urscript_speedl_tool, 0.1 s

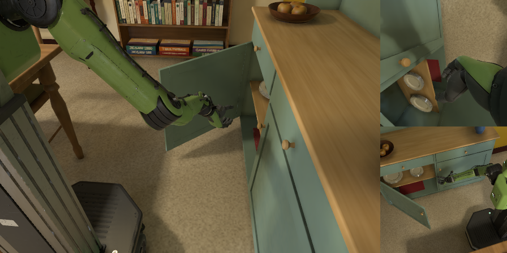R 176 644 857, 73 14 67, -2 98 -18, 48, tips 15 15 125, 21 78 126, 4 78 125, -12 79 121. Camera 1232, 0 64 77, 100 0 0

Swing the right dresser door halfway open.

speedl(in_tool([0.263, 0.059, 0.003, -0.06, 0.36, -0.02]), a=5)
rq_move(129)
set_thumb([0.000, 0.000, 0.000])
set_index([0.000, 0.000, 0.000])
set_middle([0.000, 0.000, 0.000])
set_ring([0.000, 0.000, 0.000])
